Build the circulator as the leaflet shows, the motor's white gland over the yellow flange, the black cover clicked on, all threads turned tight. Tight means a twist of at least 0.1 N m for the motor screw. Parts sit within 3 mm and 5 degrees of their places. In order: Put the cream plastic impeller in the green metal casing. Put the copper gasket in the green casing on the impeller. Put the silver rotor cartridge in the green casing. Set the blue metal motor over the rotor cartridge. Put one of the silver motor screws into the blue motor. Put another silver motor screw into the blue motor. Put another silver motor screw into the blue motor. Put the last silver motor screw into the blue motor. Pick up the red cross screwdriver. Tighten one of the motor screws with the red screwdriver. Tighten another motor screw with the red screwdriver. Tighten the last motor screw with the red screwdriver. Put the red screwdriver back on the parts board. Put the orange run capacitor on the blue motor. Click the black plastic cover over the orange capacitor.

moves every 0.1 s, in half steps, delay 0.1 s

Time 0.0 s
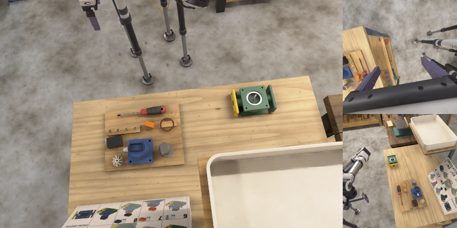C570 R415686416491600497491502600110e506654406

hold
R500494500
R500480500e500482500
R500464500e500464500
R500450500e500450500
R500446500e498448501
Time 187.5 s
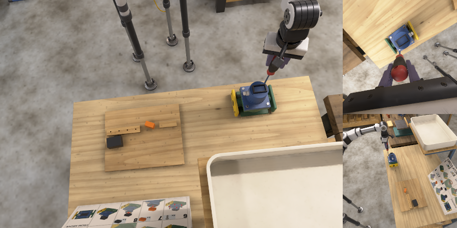C570 R566693360500600500400500506033e554646449

R501500502498376501500
R498498501500376500500
R498498501500376500500
R499500498500376500500
R500498500498376501500
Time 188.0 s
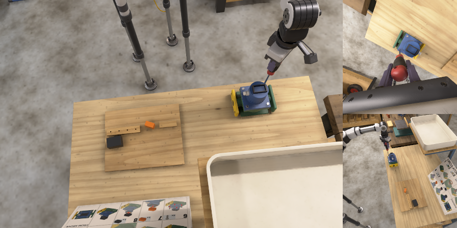C570 R565693360500600500448500414033e553642450

R500498500498376501500e497488503
R500498500498376501500
R500500500501376502500
R500500500501376502500
R499500498500384500500
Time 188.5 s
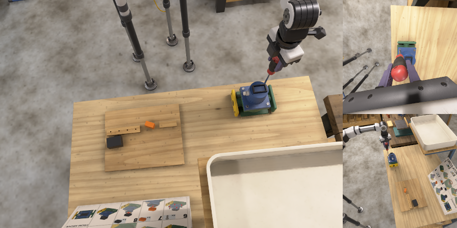C570 R565693360500600500552500415033e552638450

R500506500500424500500
R500512500
R500510500
R500508500500500500500
hold
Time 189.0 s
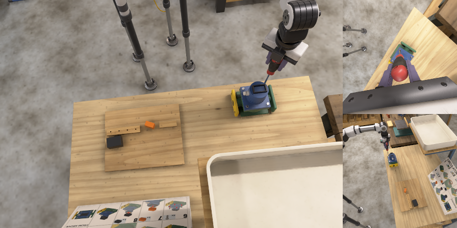C570 R565694360500600500578500437033e551636450

hold
R500506500500550500500
R500506500502600499500
R500506500502626499500
R500506500500630500500
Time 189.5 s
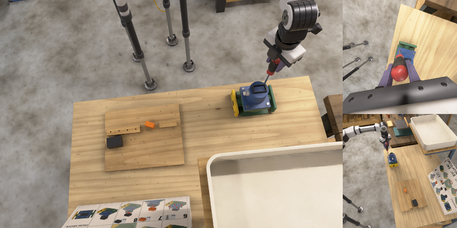C570 R565694360501600500534500406033e552639449

R501506502500630500500
R502506499500630500500
R502506499500630500500
R502506499500630500500
R500506500500630500500
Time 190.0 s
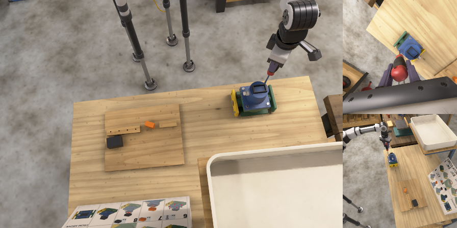C570 R565694360500600500430500428033e554643450

R502506499500628500500
R501506498500628500500
R501506498500630500500
R499506498500630500500
R499506498500630500500
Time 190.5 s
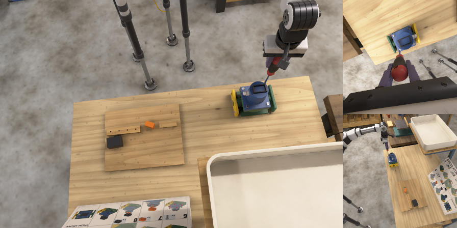C570 R566694360500600500405500531033e554647449

R499506498501630502500
R499506498501630502500
R499506498501630502500
R498508499501630502500
R498508499501630502500
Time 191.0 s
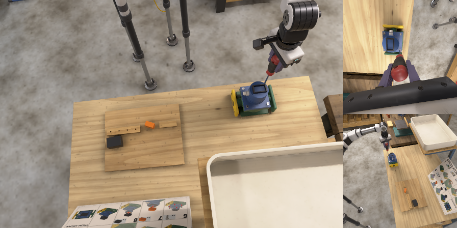C570 R566694360500600500487500599033e555650449

R498508499501630502500
R498508499502630501500
R498506499502618501500
R500500500501566502500
R500494500499504502500
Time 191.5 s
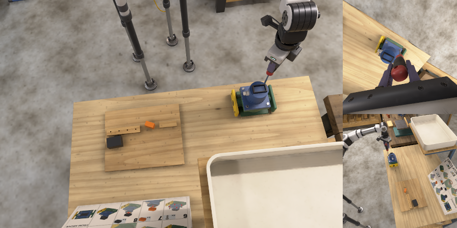C570 R566694359501600500573499568033e555652448

R501494502499440502500
R498494501501400502500
R500498500500380500500e499498498
R500500500500378500500
R501500502498376501500
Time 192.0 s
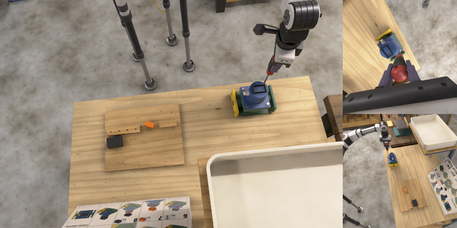C570 R565693359500600501502500600033e555651448

R501500502498376501500
R500500500498376501500
R500498500500376500500
R500498500500376500500
R500500500498376501500
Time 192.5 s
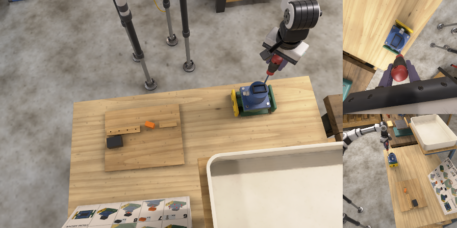C570 R566693360500600500412500548033e554648449

R500500500498376501500
R501500502500376500500
R500498500500376500500
R500498500498376501500
R500498500498376501500
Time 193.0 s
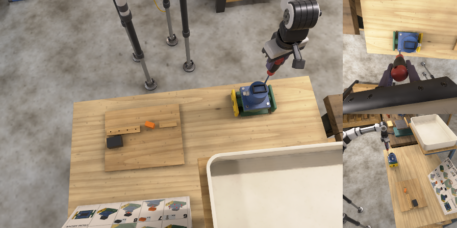C570 R566693360500600500417500444033e554644450

R498500501498376501500
R500500500500376500500
R500500500501376502500
R500498500499376502500
R500498500500376500500
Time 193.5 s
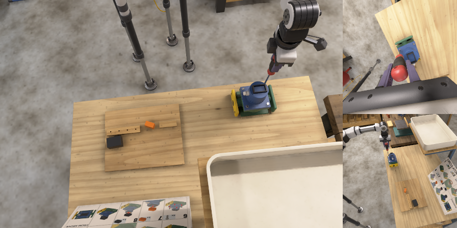C570 R565693360500600500511500401033e552639450

R500500500500376500500
R499500498500384500500
R500506500500424500500
R500510500
R500510500500494500500
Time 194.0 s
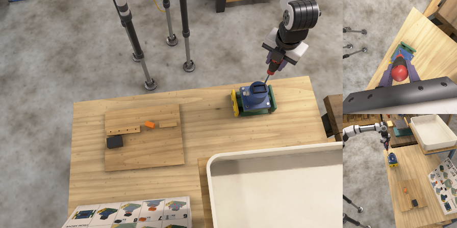C570 R565694360500600500577500437033e551635449

hold
R500506500
hold
R500506500500510500500
R501506502500552500500
R501506502500596500500
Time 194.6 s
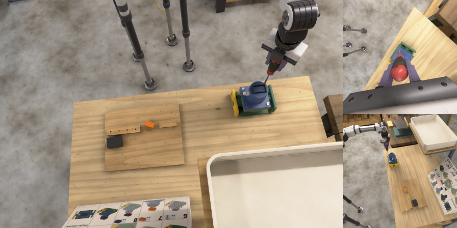C570 R565694360500600500575500433033e551636450

R501506502502622499500e511532503
R500506500502628499500
R502506499502630499500
R502506501500630500500
R502506501500630500500
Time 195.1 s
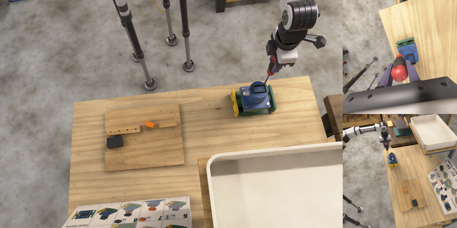C570 R565694360500600500479500402033e553642450

R502506499500628500500
R502506499502630499500
R500506500500630500500
R500506500500630500500
R499506498500630500500
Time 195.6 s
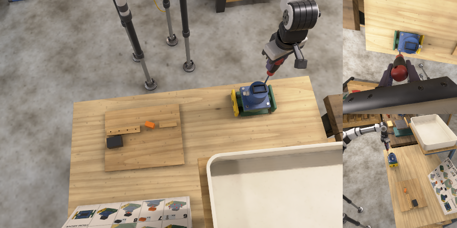C570 R566694360500600500403500476033e554646450

R501508498502630501500
R501508498501628502500
R500508500501628502500
R500508500500630500500
R499508498500630500500
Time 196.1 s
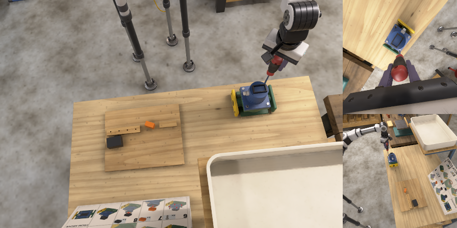C570 R566694360500600500436500577033e555649449

R499508498502630501500
R499508498502630501500
R498508501501630502500
R498508501501630502500
R498506501501620502500
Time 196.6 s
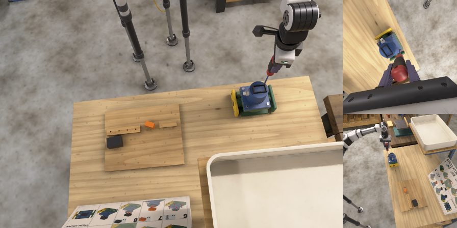C570 R566694360501600500541500591033e555651449

R500500500502566501500
R500494500501502502500
R500494500501440502500
R498496501500400500500
R500498500500380500500
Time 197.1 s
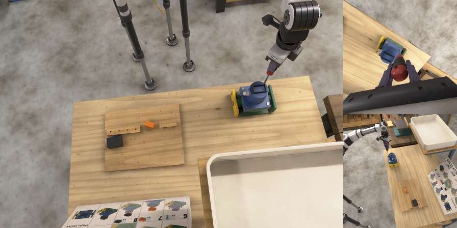C570 R566693360500600500553500585033e555651448

R500500500498376501500
R501498502498376501500
R501498502500378500500e500498500
R500500500500376500500
R500502500498376501500
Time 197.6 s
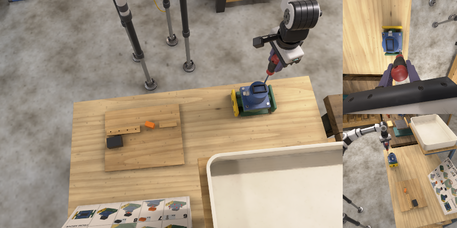C570 R566693360500600500450500587033e555649449

R501500502498376501500
R501498502498376501500
R500498500500376500500
R500498500500376500500
R498500501498376501500
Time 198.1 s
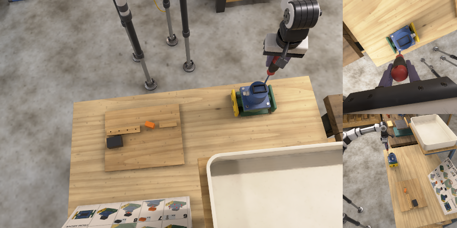C570 R566693360500600500400500495033e554646449

R498500501498376501500
R500500500500376500500
R500500500500376500500
R499498498498376501500
R500498500498376501500
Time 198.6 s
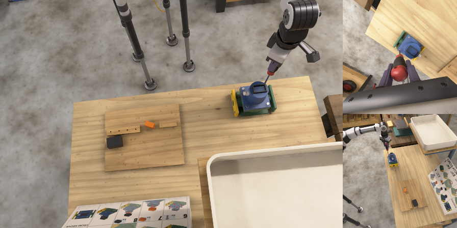C570 R566693360500600500458500409033e553641450

R500498500498376501500
R500500500500376500500
R499500498501376502500
R500500500501384502500
R500504500500424500500
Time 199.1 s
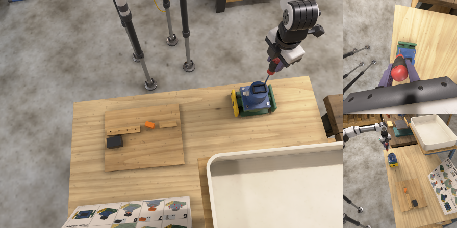C570 R565693360500600500561500421033e551636449

R500510500
R500510500500494500500
hold
hold
R500506500500552500500
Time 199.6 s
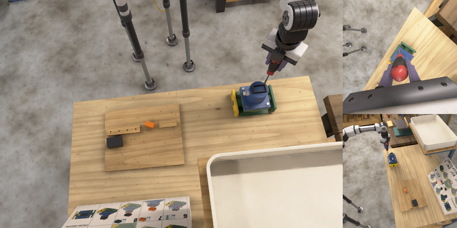C570 R565694360500600500578500437033e551635449

R501506502502600499500
R501506502502626499500
R501506502500628500500
R501506502500630500500
R502506499502630499500
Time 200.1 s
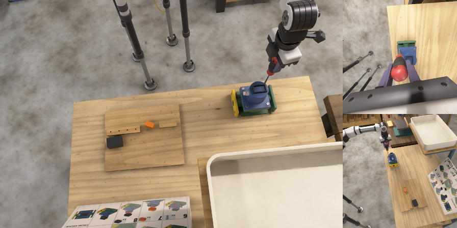C570 R565694360500600500502500400033e553640450

R502506499502630499500
R502506499500630500500
R502508499500630500500
R500508500500630500500
R500508500500628500500
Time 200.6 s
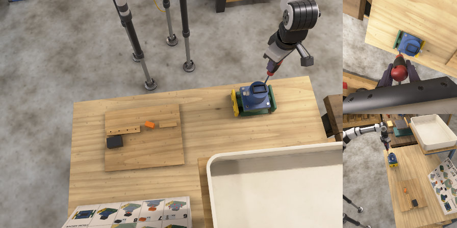C570 R566694360500600500411500455033e554644450

R502508499500628500500
R501508498501630502500
R501508498502630501500
R499508498500630500500
R500508500500630500500
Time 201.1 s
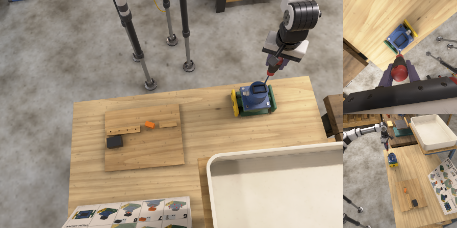C570 R566694360500600500420500561033e555648449

R500508500500630500500
R499508498502630501500
R499508498502630501500
R499508498502628501500
R498508501501628502500
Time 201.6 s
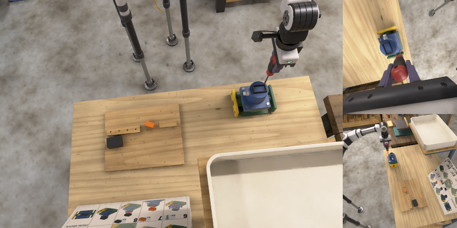C570 R566694360500600500520500598033e555650448

R498506501500620500500
R498502501500568500500
R500496500501502502500
R500494500501440502500
R500494500501400502500
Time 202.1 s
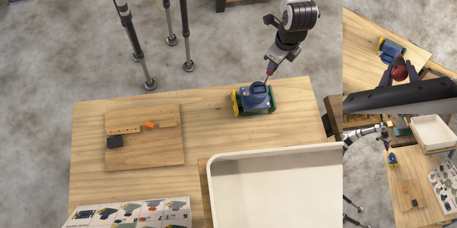C570 R566694360500600500567500574033e555651448

R500498500500380500500e499498498
R500500500498376501500
R500500500498376501500
R501498502498376501500
R501498502500376500500
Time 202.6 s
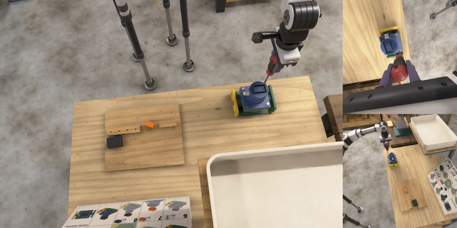C570 R566694360500600500469500595033e555649449

R501500502500376500500
R500500500498376501500
R500500500498376501500
R500498500498376501500
R500500500500376500500
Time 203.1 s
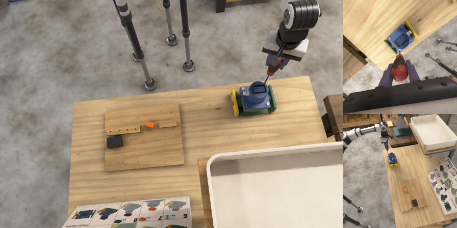C570 R566694360500600500401500516033e554646450

R500500500500376500500
R500498500500376500500
R498498501498376501500
R498498501498376501500
R500500500498376501500
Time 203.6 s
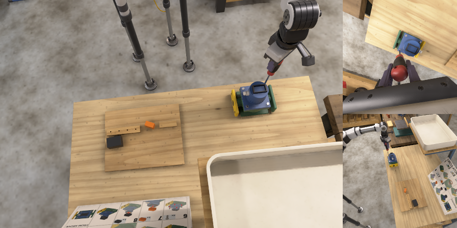C570 R565693360500600500440500420033e553641450

R500500500498376501500
R500500500500376500500
R500498500501376502500
R500498500500376500500
R500500500500384500500
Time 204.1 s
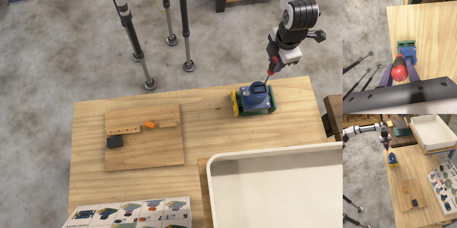C570 R566694360500600500543500410033e551636450

R499506498500426500500
R499512498498470501500
R500510500
R501506502500500500500
hold
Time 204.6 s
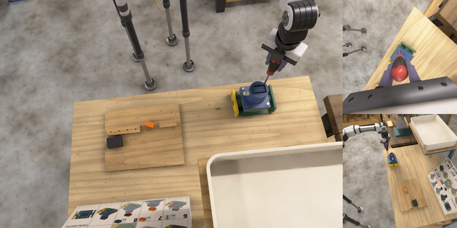C570 R565694360500600500578499437033e551635450

hold
R500506500502550499500
R500506500502600499500
R500506500502626499500
R501506502500628500500
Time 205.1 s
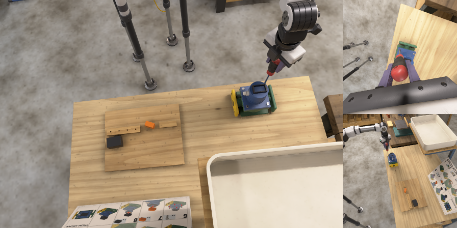C570 R565694360500600500534500406033e552637450

R501506502500630500500
R502506499500630500500
R502506499502630499500
R502506499500630500500
R502506499500630500500
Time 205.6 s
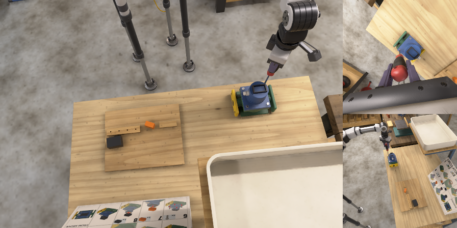C570 R566694360500600500430500428033e553642450

R500506500500628500500
R500508500500628500500
R500508500500630500500
R501508498501630502500
R501508498501630502500
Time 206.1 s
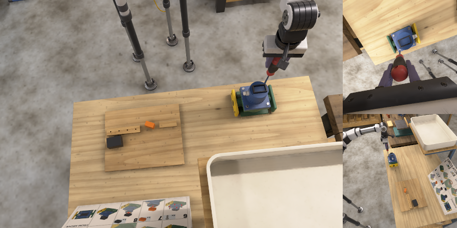C570 R566694360500600500405500531033e554646449

R499508498500630500500
R499508498500630500500
R499508498501630502500
R499508498501630502500
R498508499500630500500
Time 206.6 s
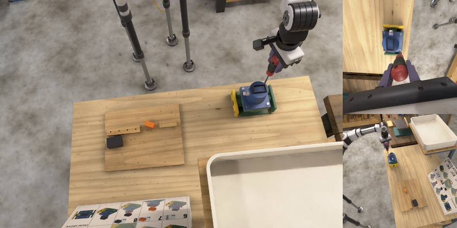C570 R566694360500600500486500599033e555649449

R498508499500630500500
R499508498502630501500
R499506498502620501500
R500502500501568502500
R500500500500484500500
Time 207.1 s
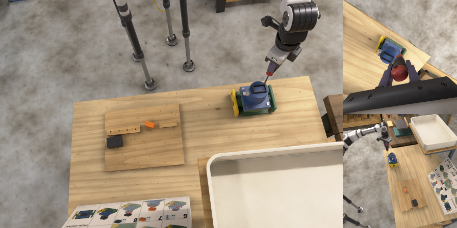C570 R566694359501600500572499569033e555651448

hold
hold
hold
hold
R500494500500488500500
R500490500500468500500
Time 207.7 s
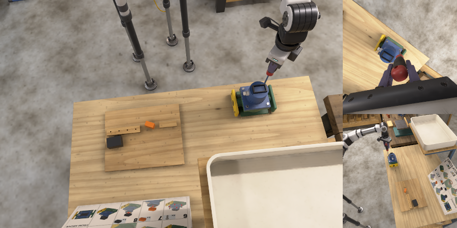C570 R566694359501600500561499579033e555651448

R500490500500434500500
R500496500498402501500
R500498500498386501500
R501500502500382500500
R501500502500382500500
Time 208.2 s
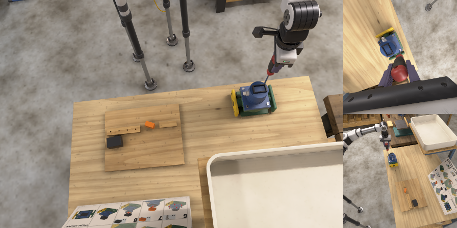C570 R566693359500600501492499600033e554648448

R500498500498382501500
R500498500498382501500
R500498500498382501500
R500500500500382500500
R500498500498382501500
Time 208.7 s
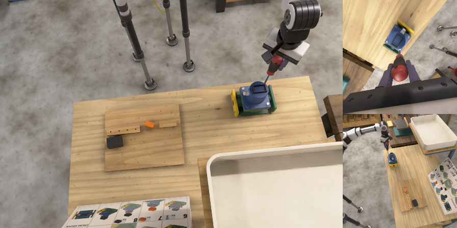C570 R566693360500600500410500544033e554645449

R500498500498382501500
R501498502499382502500
R500498500501382502500
R500498500500382500500
R498498499500382500500
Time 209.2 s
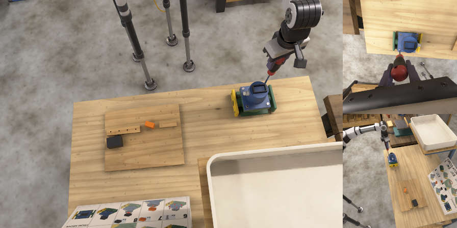C570 R566693360499600500417499445033e553640449

R498498501498382501500
R500498500500382500500
R500500500500382500500
R499498498500382500500
R500498500498382501500e501500502
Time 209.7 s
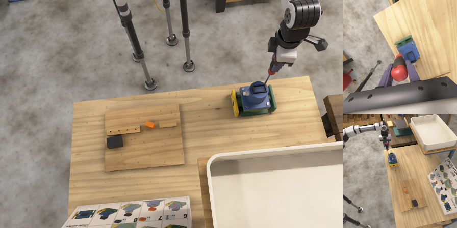C570 R566693360500600499506499400033e551635450

R500498500498382501500e504508499
R500500500500390500500
R500500500500428500500
R500498500500470500500
hold
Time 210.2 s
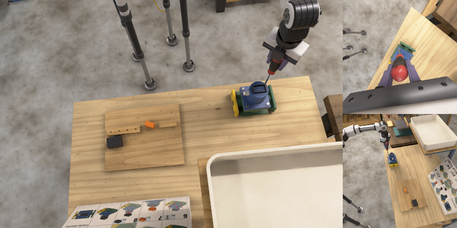C570 R566692359501600499578499437033e551635450

hold
hold
R500502500
R498506501501500502500
R498510501
R498512501
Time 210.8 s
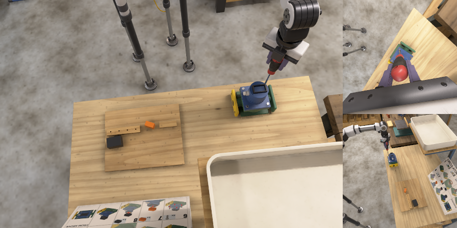C570 R565693360500600500578500438033e551635449

R500510500
R500506500
hold
hold
hold
R500504500500550500500
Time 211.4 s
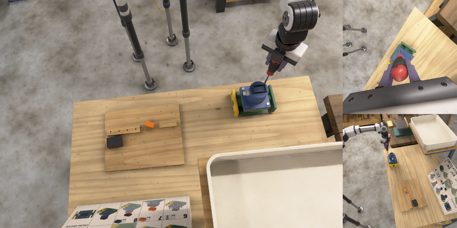C570 R565695360500600500578500438033e551636449

R500504500500598500500
R500504500500624500500
R500504500500624500500
R500500500500460500500
hold
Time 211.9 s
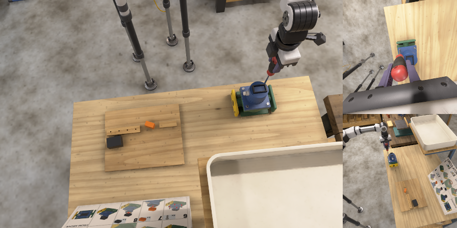C570 R565694360500600500522500402033e552639449

hold
hold
hold
R502500499500510500500
R500500500500518500500
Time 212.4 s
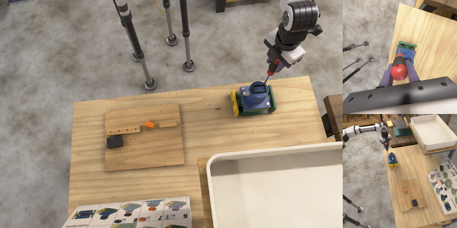C570 R565694360500600500549500413032e552637449

R500494500500516500500
R500490500
R500486500
R500486500
R505488494500496500500
